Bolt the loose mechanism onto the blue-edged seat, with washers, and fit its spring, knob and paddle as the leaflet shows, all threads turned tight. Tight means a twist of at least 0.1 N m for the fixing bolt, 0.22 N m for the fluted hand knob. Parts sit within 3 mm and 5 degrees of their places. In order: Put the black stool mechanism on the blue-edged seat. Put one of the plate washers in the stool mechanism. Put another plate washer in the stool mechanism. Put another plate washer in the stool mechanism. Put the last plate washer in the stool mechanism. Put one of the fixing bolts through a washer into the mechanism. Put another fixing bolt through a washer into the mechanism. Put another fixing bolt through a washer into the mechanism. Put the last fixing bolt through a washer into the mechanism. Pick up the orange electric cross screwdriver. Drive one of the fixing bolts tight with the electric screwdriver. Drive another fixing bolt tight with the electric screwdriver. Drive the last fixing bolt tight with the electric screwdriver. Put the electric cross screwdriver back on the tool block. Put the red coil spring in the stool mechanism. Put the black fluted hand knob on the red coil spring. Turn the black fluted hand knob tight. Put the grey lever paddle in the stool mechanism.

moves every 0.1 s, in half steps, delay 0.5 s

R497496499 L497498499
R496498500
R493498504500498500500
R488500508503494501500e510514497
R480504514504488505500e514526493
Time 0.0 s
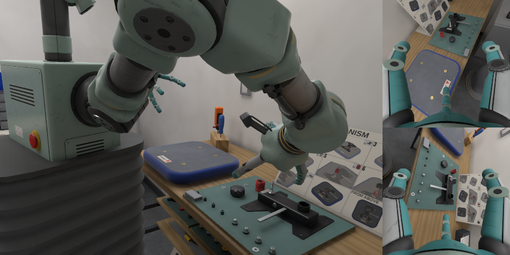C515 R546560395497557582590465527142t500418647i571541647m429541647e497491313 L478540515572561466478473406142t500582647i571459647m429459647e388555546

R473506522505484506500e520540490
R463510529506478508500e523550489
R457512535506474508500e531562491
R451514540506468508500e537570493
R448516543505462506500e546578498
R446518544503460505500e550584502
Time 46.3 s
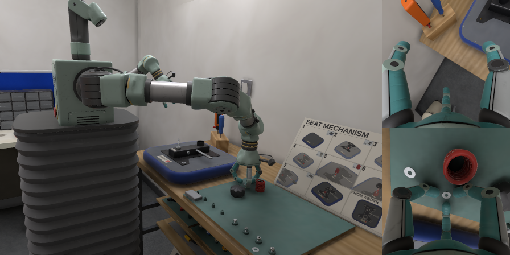C515 R558623494500600500411500455029t500477632i519511633m481511632e523529442 L479560623559581497496499400142t500582647i571459647m429459647e383546635

Rt500503500i496498500m504497500
Rt500503500i496498500m504497500
Rt500504500i496498500m504497500
Rt500504500i496498500m504498500
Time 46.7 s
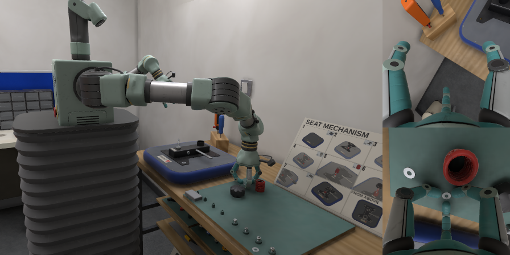C515 R558623494500600500411500455022t500482632i516510632m483510632e523530442 L479559623559581497496499400142t500582647i571459647m429459647e383546635

Rt500502500i498499500m502499500
Rt500501499i497498498m503498498
Rt500502497i495497496m505497496
hold
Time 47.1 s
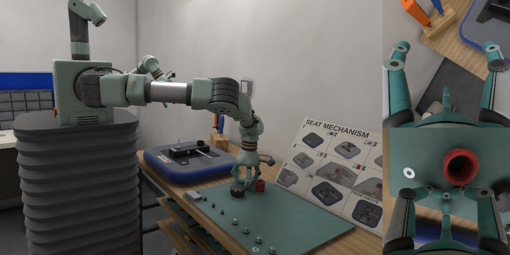C515 R557623494500600500411500455013t500485632i513507632m487507632e523530442 L479560623559581497496499400142t500582647i571459647m429459647e383546635

hold
hold
R499492498
R499484498
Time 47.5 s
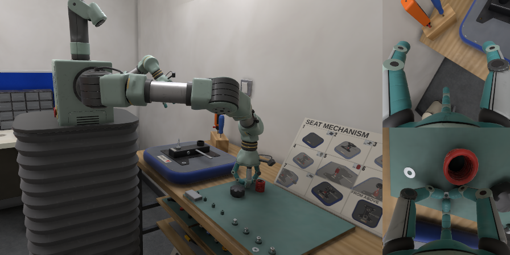C515 R558623494500600500411500455012t500486633i512507633m488507633e523530442 L479560623559581497496499400142t500582647i571459647m429459647e383546635

R499476498
R496470497501498497500
R489458501507494488500e497468475
R477444507514490475500e491454451
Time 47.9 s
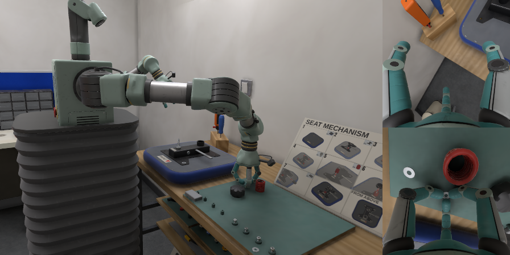C515 R557623494500600500411500455012t500486632i512507633m488507633e523530442 L479560623559581497496499400142t500582647i571459647m429459647e384546635

R454428520521484465500
R431418536525482461500
R407412550525484461500
R392410562524486463500
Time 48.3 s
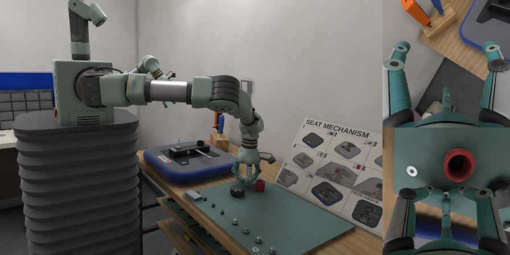C515 R558620494501600500411501455012t500486632i512506633m488507633e523528441 L479560623559581497496499400142t500582647i571459647m429459647e383546635

R382414569523488469500
R380418573521492474500
R377426576519494480500e503466552
R375432577518498487500e506466566
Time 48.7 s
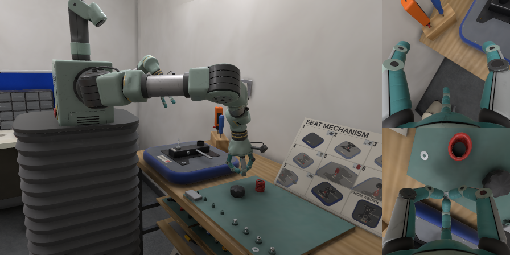C515 R552610497517598511416521449012t500486632i512506633m488507633e521520433 L479560623559581497496499400142t500582647i571459647m429459647e383546635

R374440580519502493500e507472586
R374446584519508502500e508482594
R373456587518512514500e505488605
R373462587514516520500i495499497m504496497
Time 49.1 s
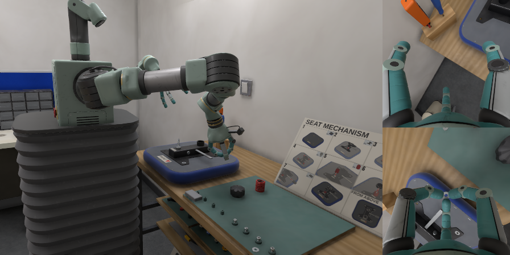C515 R535597508533592523425540448012t500486632i512506633m488507633e519514430 L479560623559581497496499400142t500582647i571459647m429459647e384546635

R372464585508514521500
R370466584500512518500
R368478585490508516500
R371498588481504516500e458494668
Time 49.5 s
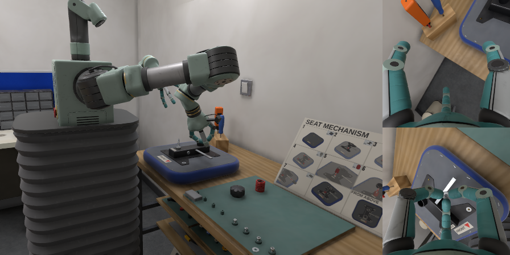C515 R516588521537588532426548453012t500486632i512506633m488507633e520509441 L479559623559581497496499400142t500582647i571459647m429459647e384546635

R381530590475502521500e453520663
R396560587470502526500
R417586576469504533500
R438600564468504536500
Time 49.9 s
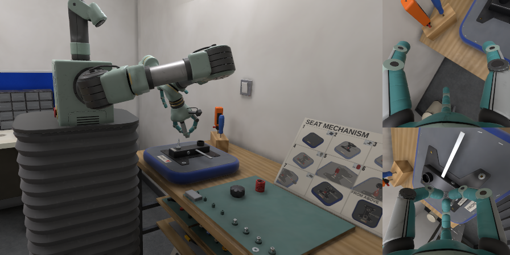C515 R497583535530590532418542461012t500485632i512507632m488506633e520507460 L479560623559581497496499400142t500582647i571459647m429459647e384546635

R459600544468506536500
R476590528473504531500
R486562513481504520500t500503499i496497497m504497497
hold
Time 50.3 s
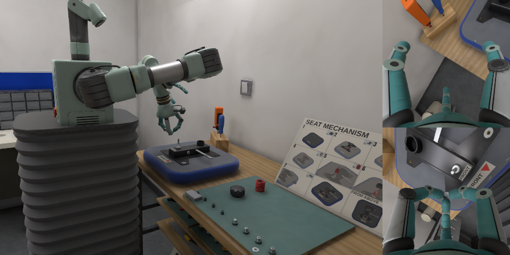C515 R479588548521596519413527458012t500485632i512507632m488506633e513508485 L479560623559581497496499400142t500582647i571459647m429459647e384546635

hold
hold
hold
hold
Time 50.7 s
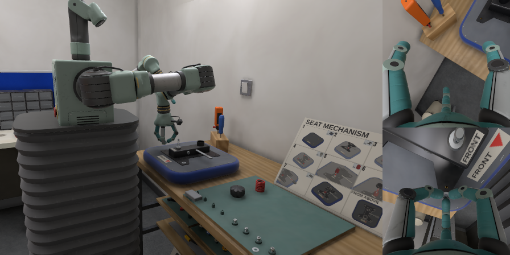C515 R472603555503600503409504458012t500485632i512507632m488506633e509522498 L479560623559581497496499400142t500582647i571459647m429459647e384546635

R499508498
R499518498
R499522498
R499520498
R498518496
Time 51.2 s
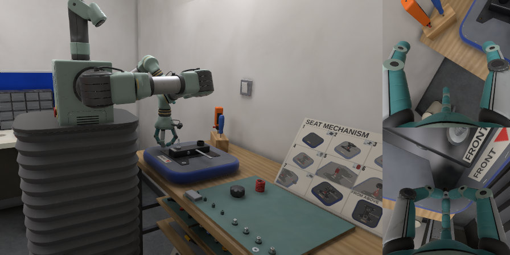C515 R471606556500600500409500458012t500485633i512507632m488506632e508526500 L479560623559581497496499400142t500582647i571459647m429459647e384546635

R498516496
hold
hold
hold
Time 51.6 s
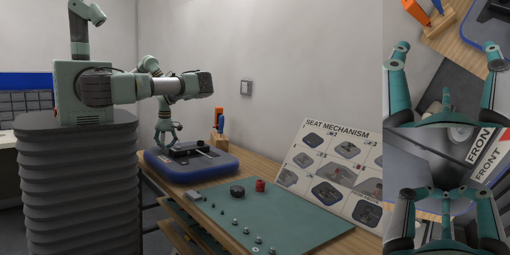C515 R471609556500600500409500458012t500485633i512507632m488506632e508527500 L479560623559581497496499400142t500582647i571459647m429459647e384546635

hold
Rt500503498i497497498m503498498
Rt500501499i499499499m501499499
Rt500499500i501500500m499500500
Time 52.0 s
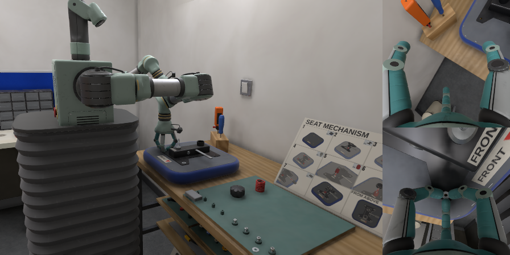C515 R471611556500600500409500458012t500485633i512507632m488506632e508530500 L479560623559581497496499400142t500582647i571459647m429459647e384546635

Rt500498500i502501500m498501500
Rt500496500i503502500m496502500
Rt500494500i506504500m494504500
hold
hold
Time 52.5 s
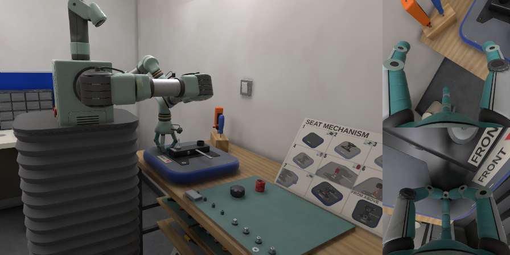C515 R471611556500600500409500458012t500485633i512507632m488506632e508530500 L479560623559581497496499400142t500582647i571459647m429459647e384546635

hold
hold
hold
hold
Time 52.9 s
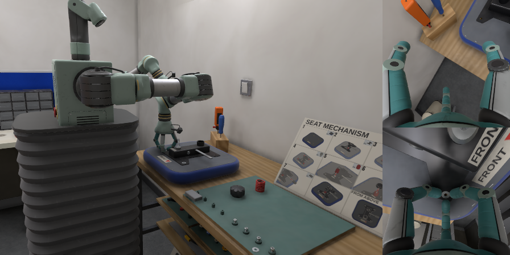C515 R471611556500600500409500458021t500480633i516509632m484508632e508530500 L479560623559581497496499400142t500582647i571459647m429459647e384546635

R501470497504500500500t500499499i501501500m499501500
R503440496510500497500
R512402492519498493500t500499500
R524380486527498491500m499501500
R548372479532496489500
R569376473534496488500
R591390467534494488500
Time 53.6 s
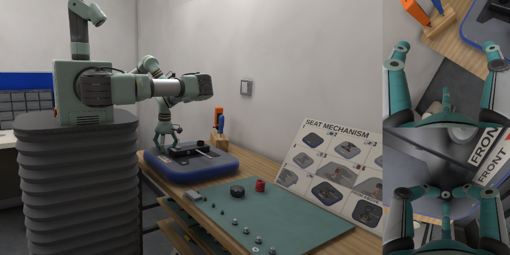C515 R471611556500600500409500458026t500478633i518511632m482510632e508529500 L479560623559581497496499400142t500582647i571459647m429459647e384546635

R608406462533492486500
R623424460528490484500
R633442457524488481500
R637460453514486480500
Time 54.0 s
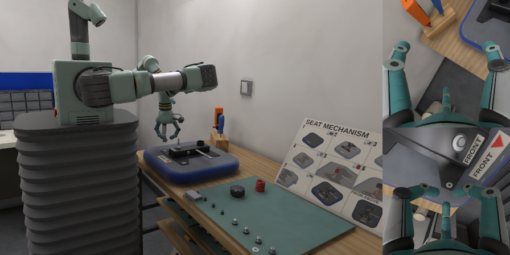C515 R475595555504599512410509458029t500477633i519511632m481511632e512519492 L479560623559581497496499400142t500582647i571459647m429459647e384546635

R641476451507484479500
R639494447499484480500
R640508445493482481500e504502431
R638520441488484486500e503506443
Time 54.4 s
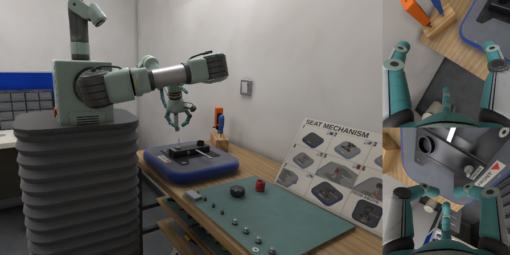C515 R490580551510595529412522458029t500477633i519511632m480511632e518511473 L479560623559581497496499400142t500582647i571459647m429459647e384546635

R636528437485484487500e502510454
R632534433484486490500e503516461
R628540430483486493500e503520470
R624546426483488497500
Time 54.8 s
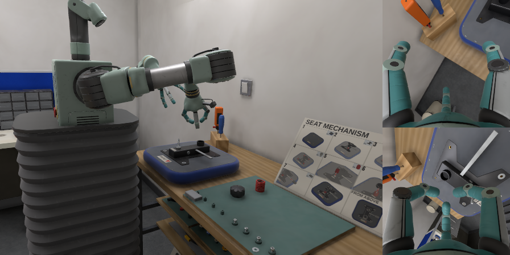C515 R512575544517592536419534452029t500477633i519511632m480511632e521510456 L479560623559581497496499400142t500582647i571459647m429459647e384546635

R620552423482488500500
R615558417481490503500
R609562413482490504500
R601568410481490507500
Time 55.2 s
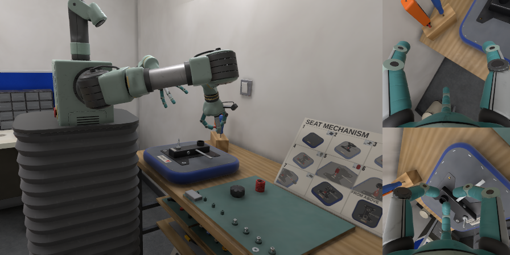C515 R533579535521593531426536443029t500477633i519511632m480511632e521511447 L479560623559581497496499400142t500582647i571459647m429459647e384546635

R595574407480490510500
R587580408478490513500
R576584414477490516500
R560582428475490521500
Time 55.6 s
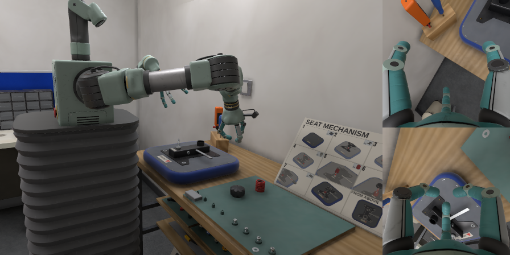C515 R552587524519595524430530435029t500477633i519511632m480511632e522515443 L479560623559581497496499400142t500582647i571459647m429459647e384546635

R543574448475492521500
R524550468482494518500
R510526484489496510500
hold
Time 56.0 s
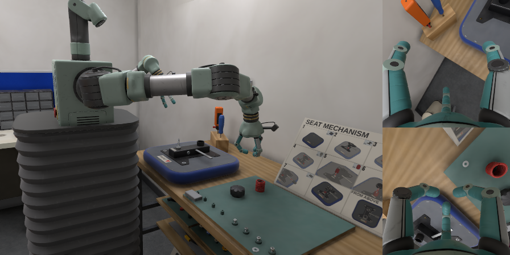C515 R567598510513598515432520429029t500477633i519511632m480511632e522521444 L479559623559581497496499400142t500582647i571459647m429459647e384546635

hold
hold
hold
R496522497
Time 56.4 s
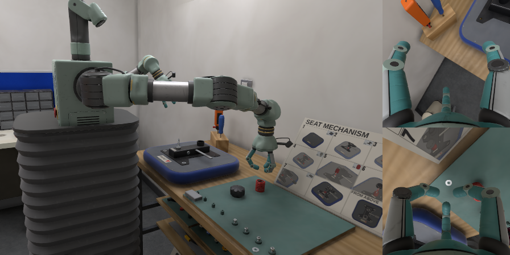C515 R575611501502600502434503425029t500477633i519511632m481511632e523530454 L479560623559581497496499400142t500582647i571459647m429459647e384546635

R496542497
R496554497
R496548497
R496540497
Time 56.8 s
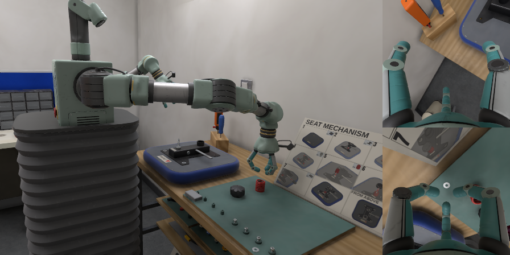C515 R576612500500600500435500424029t500477633i519511632m480511632e523531457 L479559623559581497496499400142t500582647i571459647m429459647e383546635

R495532498
hold
R496510497
hold
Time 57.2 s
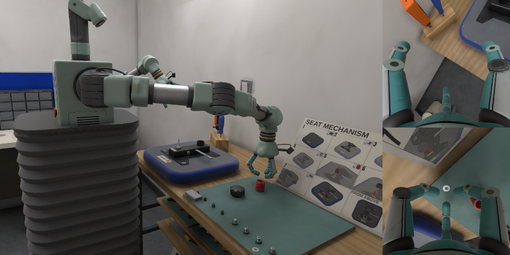C515 R576617500500600500435500424029t500477633i519511632m481511632e522535458 L479560623559581497496499400142t500582647i571459647m429459647e383546635

Rt500505500i497498500m503498500
Rt500505500i496497500m504498500
Rt500505500
R496498495t500504500i496497500m504498500
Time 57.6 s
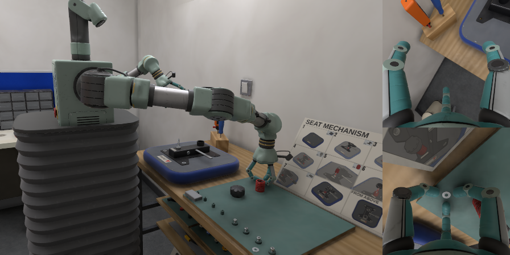C515 R575623500500600500435500424029t500477633i519511632m480511632e522539459 L479560623559581497496499400142t500582647i571459647m429459647e383546635

Rt500504500i496498500m504497500
Ri496498500m504497500
Rt500504500i496498500m504497500
Rt500504500i496498500m504498500
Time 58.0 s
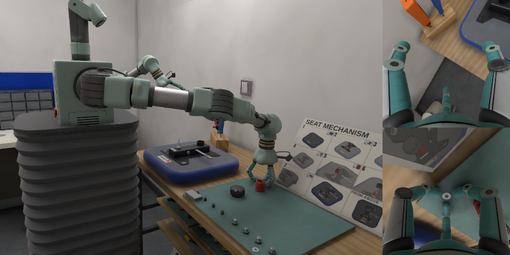C515 R576623500500600500435500424024t500481633i517510633m482510633e522539460 L479560623559581497496499400142t500582647i571459647m429459647e383546635

Rt500504500i496498500m504498500
Rt500501498i498499498m503499498
Rt500503497i495497496m505497496
Ri495497495m505497495
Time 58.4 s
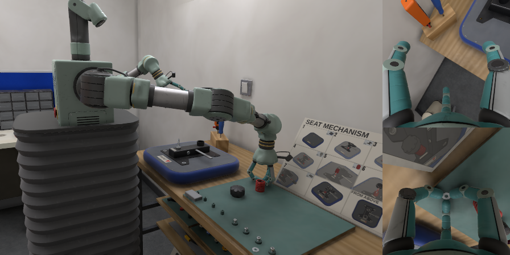C515 R575623500500600500435500424014t500485633i513507633m487508633e522539460 L479560623559581497496499400142t500582647i571459647m429459647e383546635

hold
hold
R496492497
R496484497
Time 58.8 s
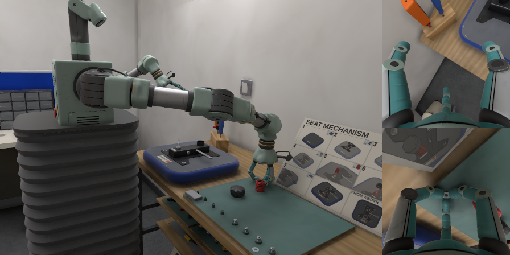C515 R575623500500600500435500424011t500487634i512507634m488507634e522539459 L479560623559581497496499400142t500582647i571459647m429459647e383546635

R496476497
R497470499
R491460509504494494500
R483450524508486489500
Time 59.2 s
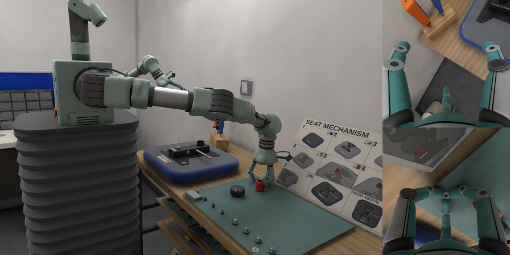C515 R575623500500600500435500424012t500486633i512507633m488507633e522539460 L479560623559581497496499400142t500582647i571459647m429459647e384546635

R467438550511480486500
R450428576512476483500
R431428596511474486500
R418432605509474487500
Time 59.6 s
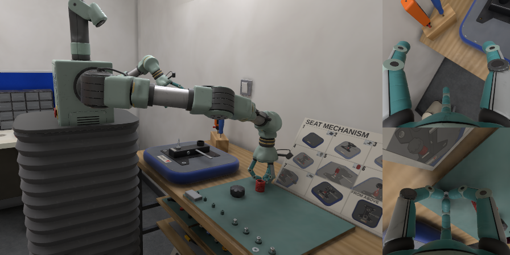C515 R576620500500600500435500424012t500486633i512507633m488507633e522538459 L479560623559581497496499400142t500582647i571459647m429459647e383546635

R404442608506472490500
R394452606504468494500
R386462603499466498500
R382474600493466504500
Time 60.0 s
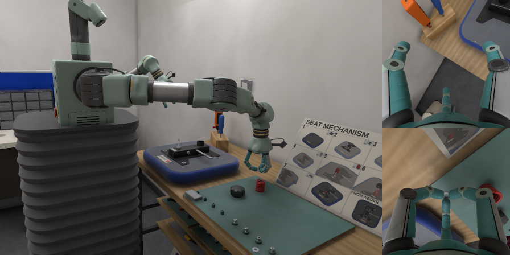C515 R571612508507600506443509418012t500486633i512507633m488507633e523530454 L479559623559581497496499400142t500582647i571459647m429459647e383546635

R383490598488472508500
R388506593486478512500
R405522578485486514500
R424530559486492516500
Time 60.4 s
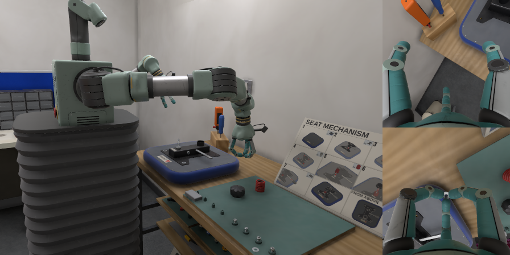C515 R557603525511599510457514411012t500486633i512507633m488507633e523523456 L479560623559581497496499400142t500582647i571459647m429459647e383546635

R451526535491496513500
hold
hold
R495500498
